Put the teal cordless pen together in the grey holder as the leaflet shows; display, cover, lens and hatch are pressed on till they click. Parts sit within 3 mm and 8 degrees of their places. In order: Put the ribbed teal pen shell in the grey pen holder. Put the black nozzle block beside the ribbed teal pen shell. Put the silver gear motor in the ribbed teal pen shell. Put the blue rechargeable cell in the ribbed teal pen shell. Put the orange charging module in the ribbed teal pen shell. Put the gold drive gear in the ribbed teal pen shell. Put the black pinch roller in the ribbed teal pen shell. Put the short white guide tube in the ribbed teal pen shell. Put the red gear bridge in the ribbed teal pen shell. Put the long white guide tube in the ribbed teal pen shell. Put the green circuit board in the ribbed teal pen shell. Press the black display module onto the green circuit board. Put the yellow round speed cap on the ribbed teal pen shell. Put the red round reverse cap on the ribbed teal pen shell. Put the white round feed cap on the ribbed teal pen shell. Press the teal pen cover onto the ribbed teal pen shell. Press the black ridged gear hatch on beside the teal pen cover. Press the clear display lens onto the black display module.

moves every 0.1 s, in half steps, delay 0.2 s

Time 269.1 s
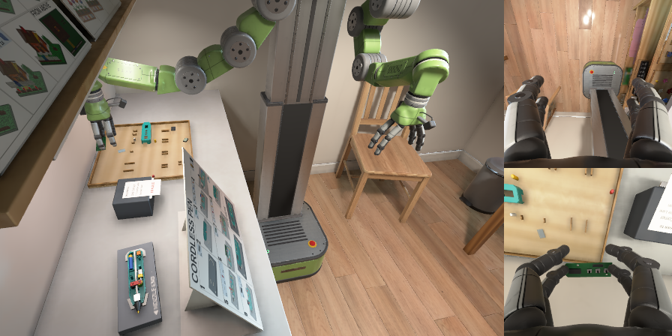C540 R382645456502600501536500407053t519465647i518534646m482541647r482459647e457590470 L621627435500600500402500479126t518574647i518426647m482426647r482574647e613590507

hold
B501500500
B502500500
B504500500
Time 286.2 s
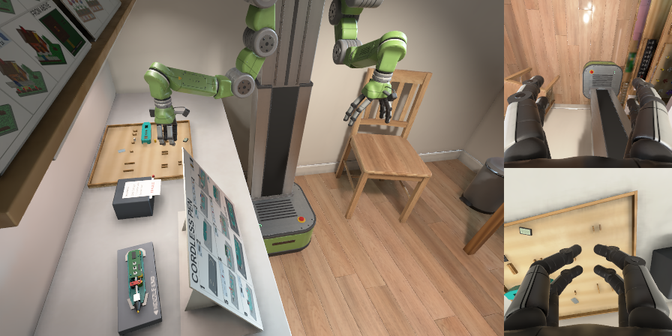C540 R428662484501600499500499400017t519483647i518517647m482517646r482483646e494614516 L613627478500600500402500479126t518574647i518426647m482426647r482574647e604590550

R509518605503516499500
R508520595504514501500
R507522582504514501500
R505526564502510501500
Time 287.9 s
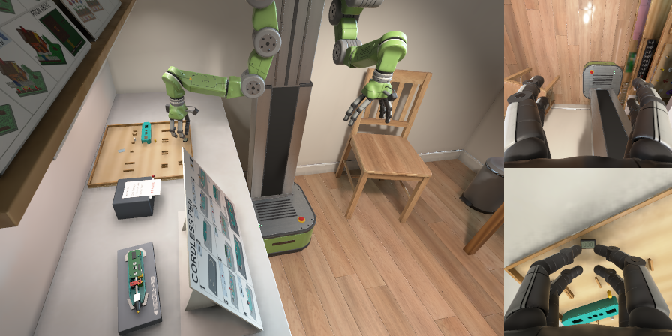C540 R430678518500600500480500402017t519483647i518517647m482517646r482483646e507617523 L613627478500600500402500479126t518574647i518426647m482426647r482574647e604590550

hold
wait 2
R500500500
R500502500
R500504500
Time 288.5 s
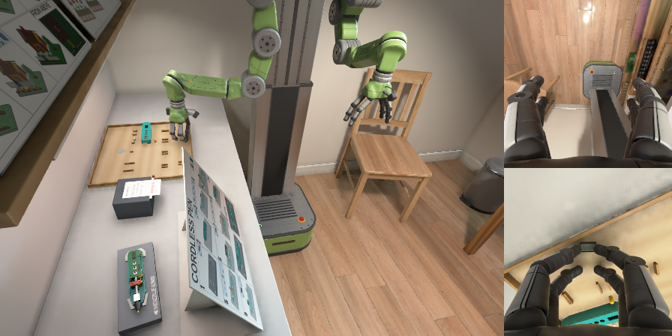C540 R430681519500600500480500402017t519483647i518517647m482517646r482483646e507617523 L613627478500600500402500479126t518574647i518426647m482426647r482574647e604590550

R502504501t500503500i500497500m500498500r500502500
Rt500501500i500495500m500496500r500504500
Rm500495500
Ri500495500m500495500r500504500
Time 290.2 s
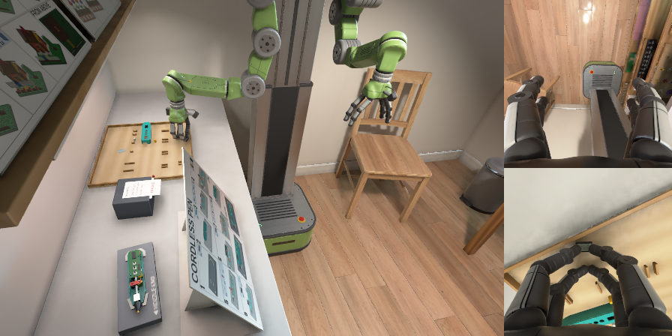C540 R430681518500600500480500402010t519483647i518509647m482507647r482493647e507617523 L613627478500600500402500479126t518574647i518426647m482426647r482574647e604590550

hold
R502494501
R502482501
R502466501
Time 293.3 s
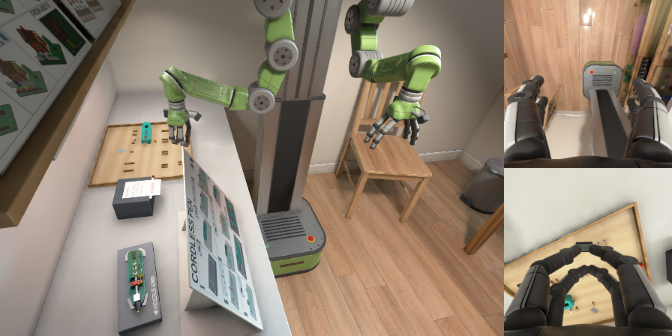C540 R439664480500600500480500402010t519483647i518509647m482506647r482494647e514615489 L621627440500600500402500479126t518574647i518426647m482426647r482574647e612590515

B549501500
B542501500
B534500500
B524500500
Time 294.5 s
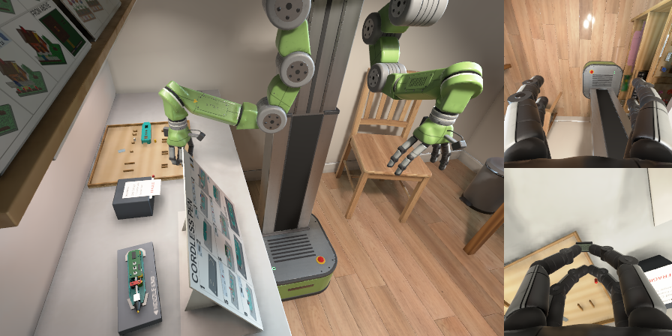C540 R446664451500600500480500402010t519483647i518509647m482506647r482494647e521615456 L628627411500600500402500479126t518574647i518426647m482426647r482574647e619590482

hold
hold
R490478500500498500500
R476458496500496500500
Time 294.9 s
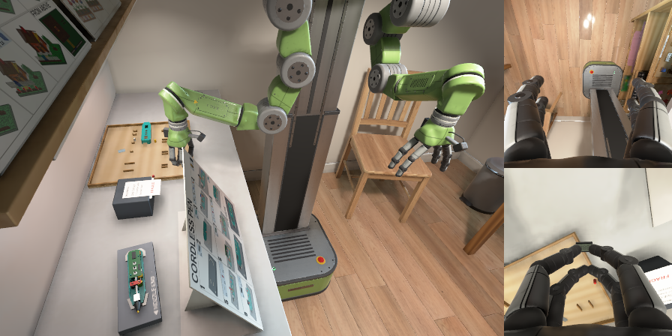C540 R446664450500600500480500402010t519483647i518509647m482506647r482494647e521615456 L628627410500600500402500479126t518574647i518426647m482426647r482574647e619590482

R446464487500492500500
R421482478500488500500
R414494452500484500500
R425498425500484500500
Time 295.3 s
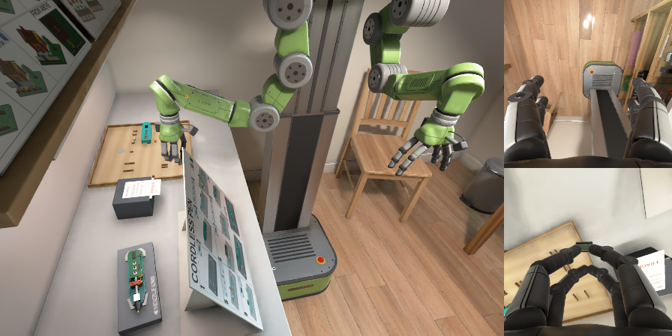C540 R438658449500600500484500401010t519483647i518509647m482506647r482494647e515614455 L628627410500600500402500479126t518574647i518426647m482426647r482574647e619590482

R443498406499484502500
R460496395499484502500
R470496391499484502500
R475496387497482501500
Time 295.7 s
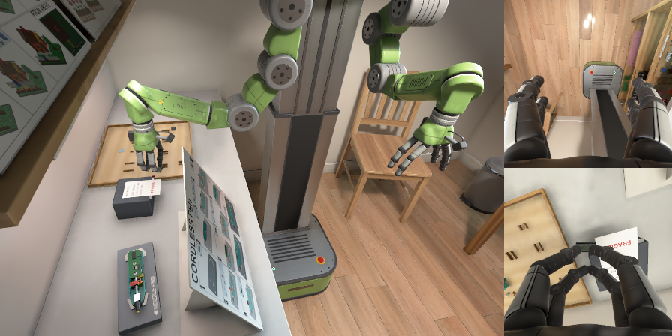C540 R423658432501600500496500400010t519483647i518509647m482506647r482494647e498611450 L628627410500600500402500479126t518574647i518426647m482426647r482574647e619590482

R477498388497482501500
R478498386499484502500
R484498388498484503500
R493496386496482502500
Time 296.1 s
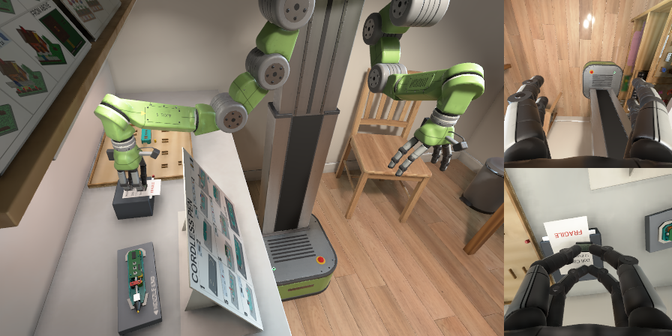C540 R417657409501600501508501400010t519483647i518509647m482506647r482494647e487607441 L628627410500600500402500479126t518574647i518426647m482426647r482574647e619590482

R507496386497484501500
R517496386497484501500
R527500393497484501500
R531502400499484502500
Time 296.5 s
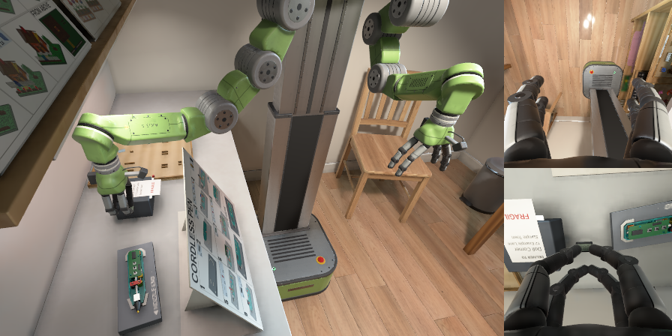C540 R416657384501600501520500402010t519483647i518509647m482506647r482494647e480600428 L628627410500600500402500479126t518574647i518426647m482426647r482574647e619590482

R532512413499486502500
R528522430497488501500
R519536457497492501500
R511542481496494502500
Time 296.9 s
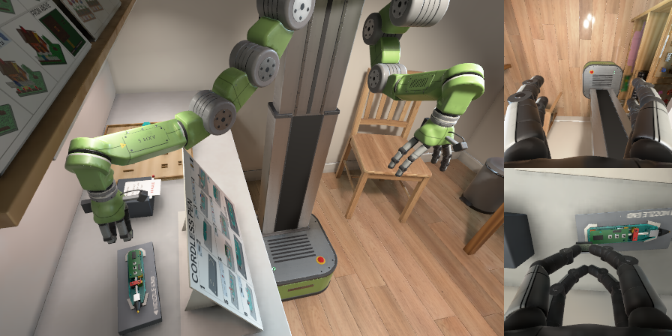C540 R421659366501600501530501405010t519483647i518509647m482506647r482494647e479594416 L628627410500600500402500479126t518574647i518426647m482426647r482574647e619590482

R506540494
R503530499
R502516501
R502506504500500500500
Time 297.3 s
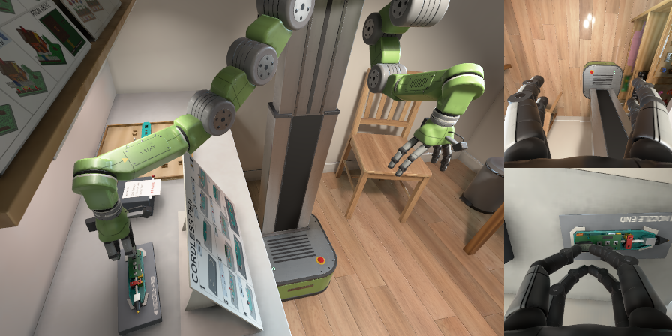C540 R424668359500600500534500406010t519483647i518509647m482506647r482494647e479592413 L628627410500600500402500479126t518574647i518426647m482426647r482574647e619590482

hold
hold
hold
hold
hold
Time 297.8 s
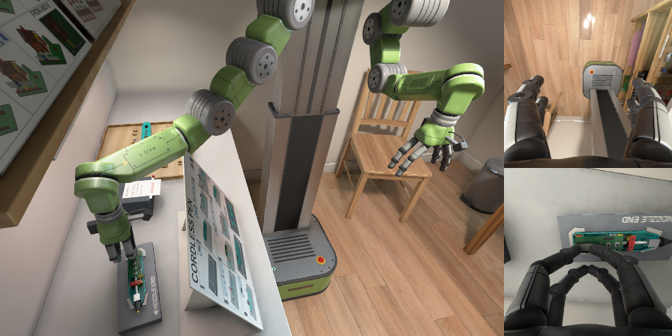C540 R424669359500600500534500406010t519483647i518509647m482506647r482494647e478591412 L628627410500600500402500479126t518574647i518426647m482426647r482574647e619590482

hold
hold
R502496501
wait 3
R501498503500498500500
R499500502499498497500
R499504502
R499506502
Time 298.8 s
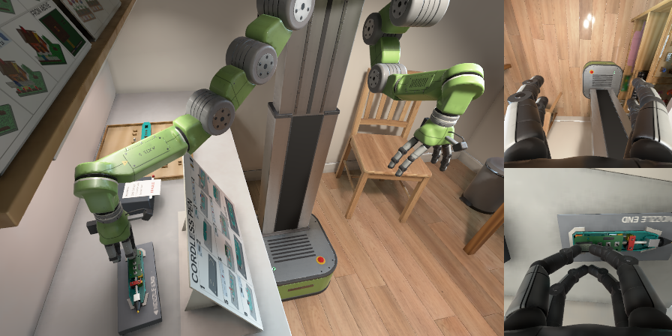C540 R424669359500600500535500406010t519483647i518509647m482506647r482494647e478591412 L628627410500600500402500479126t518574647i518426647m482426647r482574647e619590482

R502508501
R502506501
hold
hold
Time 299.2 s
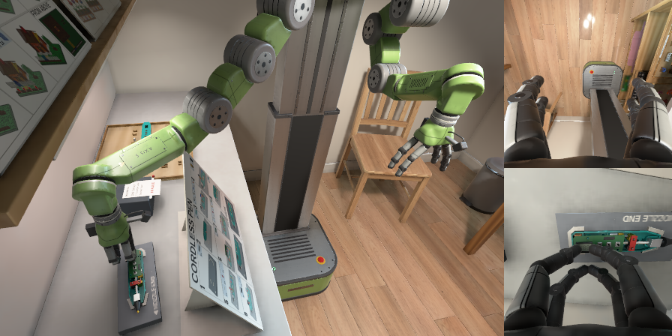C540 R423671359502600500535499406010t519483647i518509647m482506647r482494647e477589411 L628627410500600500402500479126t518574647i518426647m482426647r482574647e619590482

hold
R501502503
R501506503
R502510504
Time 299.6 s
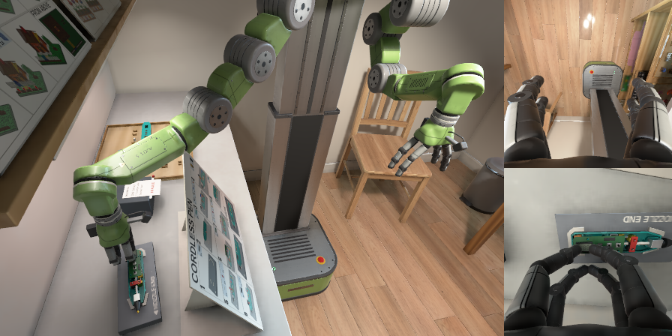C540 R423671359501600500535499406010t519484647i518509647m482506647r482494647e477589411 L628627410500600500402500479126t518574647i518426647m482426647r482574647e619590482

hold
R503512502
hold
hold
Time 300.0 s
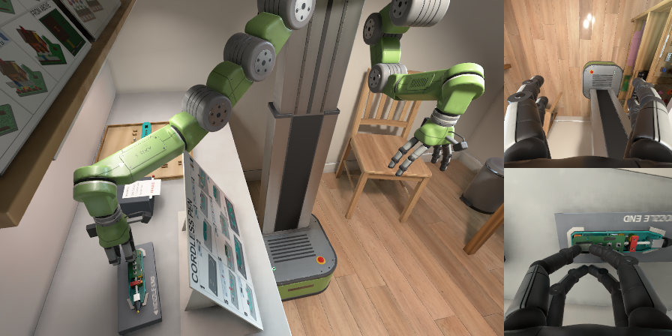C540 R423672359501600500535499406010t519483646i518509647m482506647r482494647e476588410 L628627410500600500402500479126t518574647i518426647m482426647r482574647e619590482

R502512504
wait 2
R502508504
R502504504r500509496
R502502504t500506499i500495498m500495497r500505497
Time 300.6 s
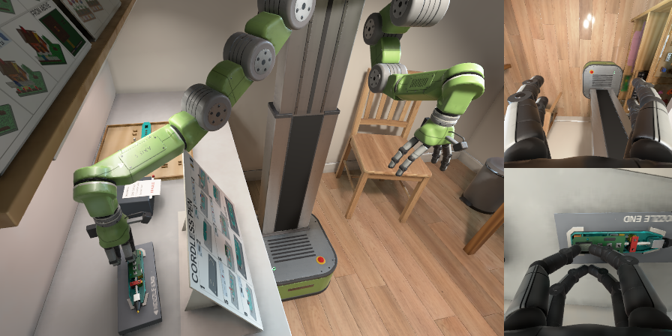C540 R423672359502600500535499406010t519483646i518509647m482506647r482494647e475587410 L628627410500600500402500479126t518574647i518426647m482426647r482574647e619590482

Rt500504500i500501499m500503499r500497499
Rt500502500i500506500m500509500r500492500
Ri500506500m500509500r500491500
Ri500506500
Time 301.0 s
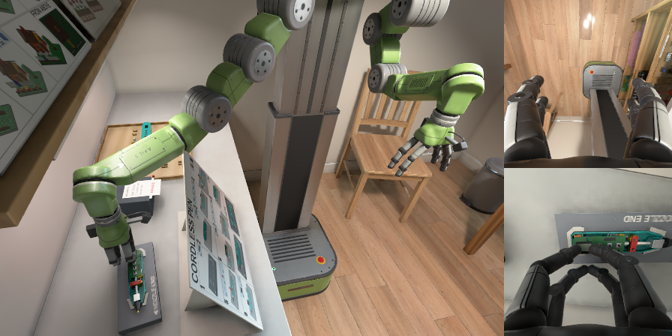C540 R423672359502600500535499406010t519484647i518509647m482506647r482493646e476588410 L628627410500600500402500479126t518574647i518426647m482426647r482574647e619590482

Rt499500500i500503500r500497500
R503500502i500501500r500499500
R503494502
R503486502
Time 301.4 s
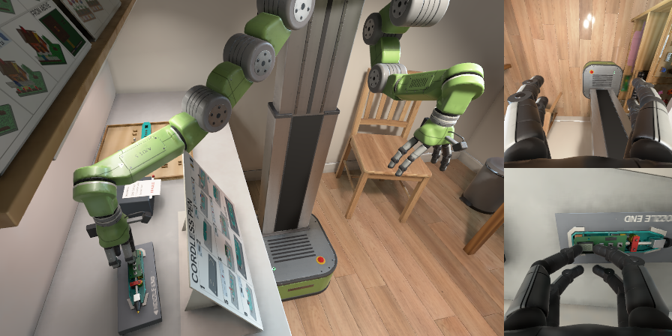C540 R423672359501600500535499406015t519485646i518515646m482515647r482485646e476588411 L628627410500600500402500479126t518574647i518426647m482426647r482574647e619590482

R502478501
hold
R503492502
hold
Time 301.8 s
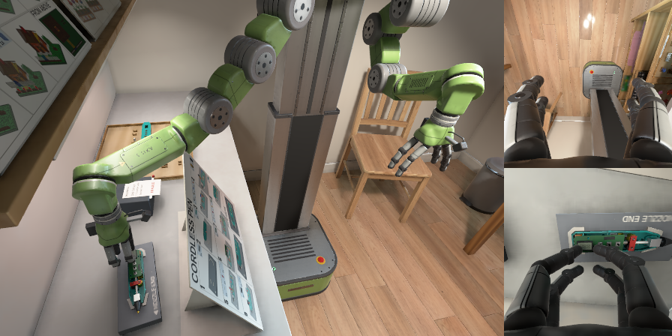C540 R423670359501600500535499406015t518485647i518516646m482515647r482485647e477590411 L628627410500600500402500479126t518574647i518426647m482426647r482574647e619590482

hold
R501472503500494500500t500499500m500501500r500499500
R501446506500486500500
R501432520499466502500
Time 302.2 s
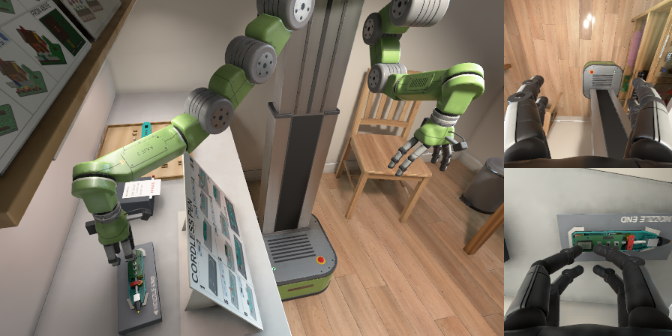C540 R424669359501600500535499406015t518485647i518516646m482515647r482485647e477590412 L628627410500600500402500479126t518574647i518426647m482426647r482574647e619590482

R502436540499446504500
R500450560499436504500
R499468577499434502500
R497482583499434502500
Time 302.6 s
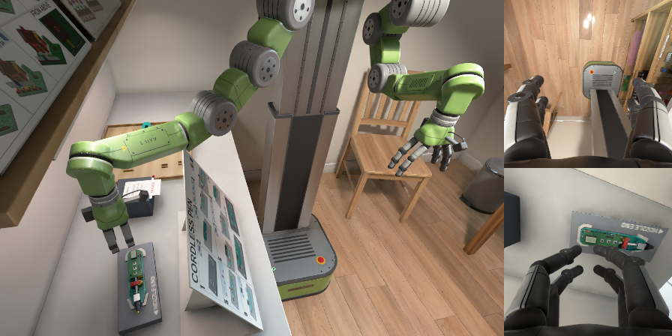C540 R423657363500600499556500417016t518484647i518516646m482516647r482484647e480594416 L628627410500600500402500479126t518574647i518426647m482426647r482574647e619590482

R498490585499434502500
R498496585497434501500
R498498585497434501500
R497498583497436501500
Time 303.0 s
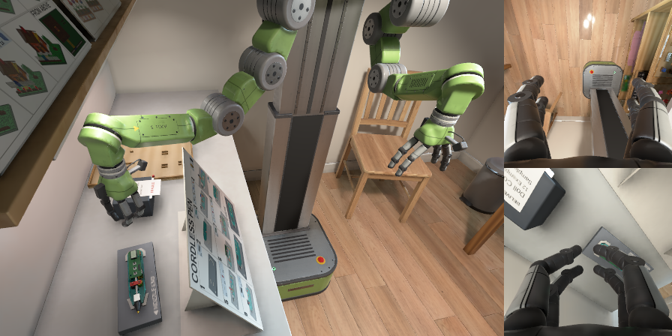C540 R422652379498600497588500452016t518484647i518516646m482516647r482484647e485600427 L628627410500600500402500479126t518574647i518426647m482426647r482574647e619590482

R498498578500440500500
R498498567500450500500
R500500553498460499500
R500500532498476499500
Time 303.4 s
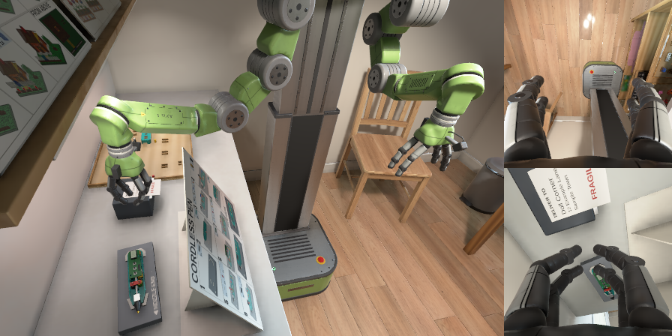C540 R422652396500600494600500497016t518484647i518516646m482516647r482484647e488603436 L628627410500600500402500479126t518574647i518426647m482426647r482574647e619590482

hold
hold
hold
hold
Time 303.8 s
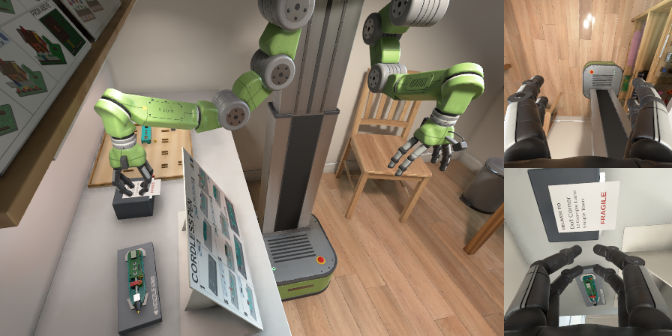C540 R421652403502600493599499516016t518484647i518516646m482516647r482484647e489604440 L628627410500600500402500479126t518574647i518426647m482426647r482574647e619590482

hold
B497500500
B490500500
B478500500
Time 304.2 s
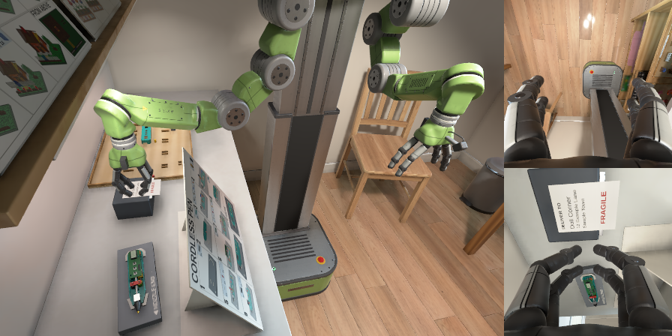C540 R421652403502600493599499516016t518484647i518516646m482516647r482484647e489604439 L628627410500600500402500479126t518574647i518426647m482426647r482574647e619590482

B466500500
B456499499
B449499499
B442499500
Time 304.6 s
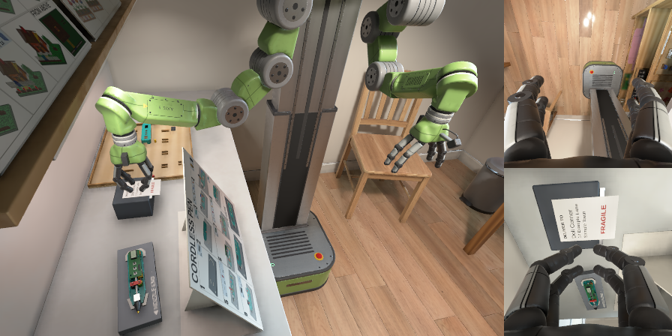C540 R420652410502600494599499516016t518484647i518516646m482516647r482484647e487604448 L626628417500600501402500479126t518574647i518426647m482426647r482574647e618590491

B439500500
B438499499
B439499499
B442499500
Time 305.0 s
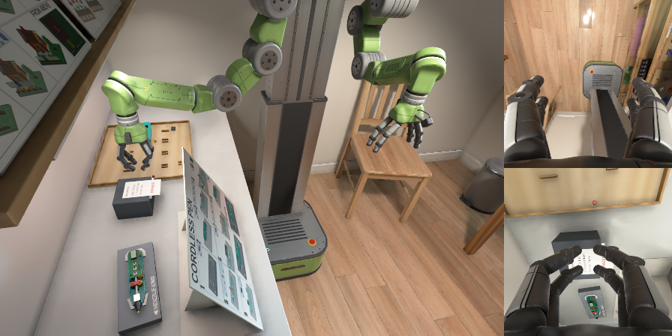C540 R414652435502600493599499515016t518484647i518516646m482516647r482484647e482604471 L620627441500600500402500479126t518574647i518426647m482426647r482574647e612590513

B448500500
B456500499
B466500499
B477499500
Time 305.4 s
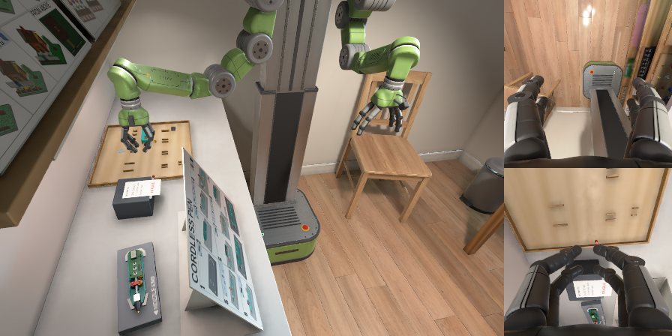C540 R408652459502600493599499515016t518484647i518516646m482516647r482484647e476604495 L615627465500600500402500479126t518574647i518426647m482426647r482574647e607590537

B489500500
hold
hold
hold
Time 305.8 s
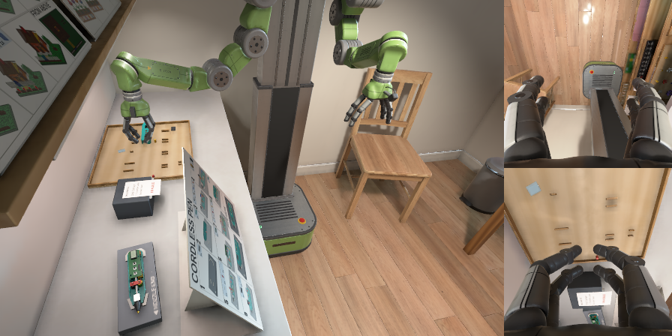C540 R406652470502600493599499515016t518484647i518516646m482516647r482484647e474604505 L612627476500600500402500479126t518574647i518426647m482426647r482574647e604590547

R502498504
hold
hold
hold
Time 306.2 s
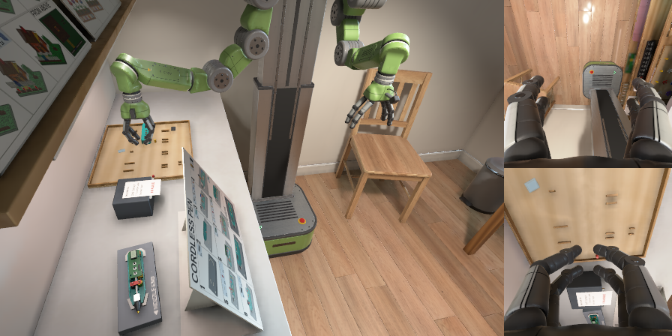C540 R406652468502600493599499515016t518484647i518516646m482516647r482484647e474604505 L613628474500600500402500479126t518574647i518426647m482426647r482574647e605590547

hold
hold
R502498523500482500500
R502498552497462501500
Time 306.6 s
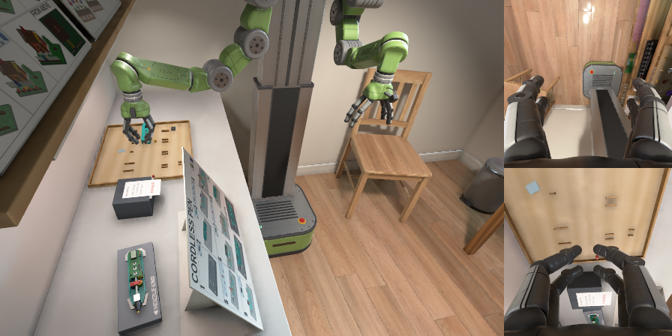C540 R406652469502600493599499515016t518484647i518516646m482516647r482484647e474604505 L613627475500600500402500479126t518574647i518426647m482426647r482574647e604590547

R501498573496448499500
R500498582497442498500
R499500584497438498500
R498502583497438498500
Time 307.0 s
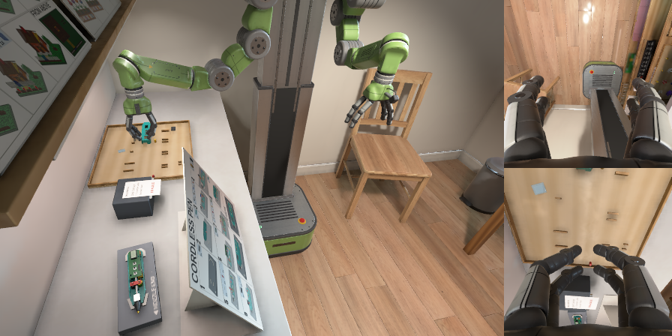C540 R406652475503600492595500533016t518484647i518516646m482516647r482484647e475604509 L613627475500600500402500479126t518574647i518426647m482426647r482574647e604590547

R499506584498438499500
R499510584499436497500
R498522578499436497500
R498534571499438497500
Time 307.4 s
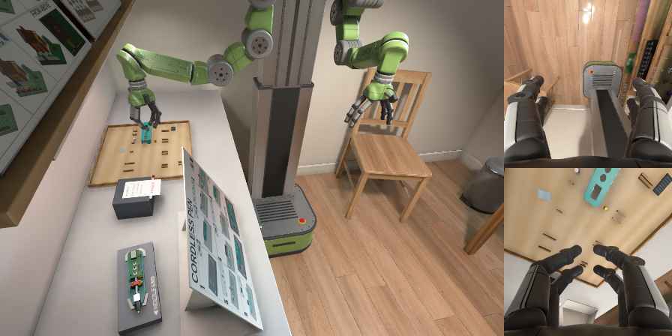C540 R406652493508599492571500570016t518484647i518516646m482516647r482484647e475602515 L613627475500600500402500479126t518574647i518426647m482426647r482574647e604590547

R500550553499442497500
R500560532499446497500
R501560513501458498500
R502552501500472500500
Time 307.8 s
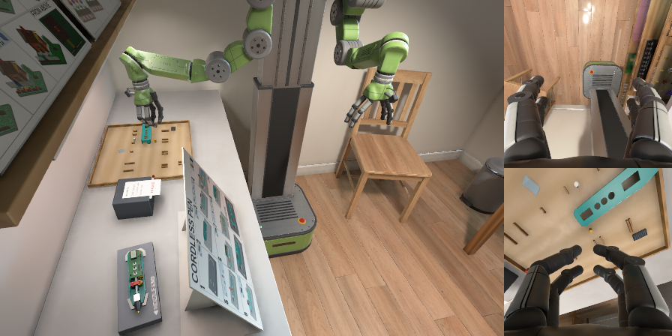C540 R405660510514599496528500596016t518484647i518516646m482516647r482484647e473601519 L613627475500600500402500479126t518574647i518426647m482426647r482574647e604590547

R504540498499486502500
R503528499
R503514499
hold
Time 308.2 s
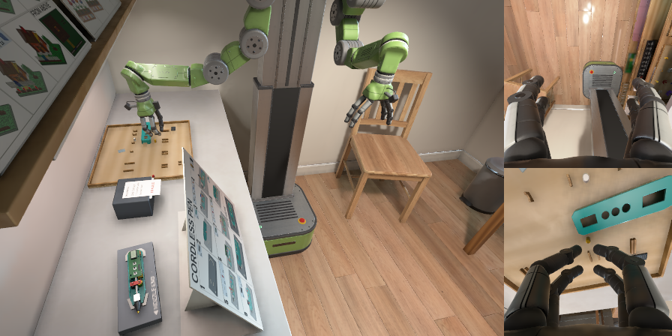C540 R405672512516599499505500600016t518484647i518516646m482516647r482484647e472602518 L613627475500600500402500479126t518574647i518426647m482426647r482574647e604590547

R502498501
hold
hold
hold
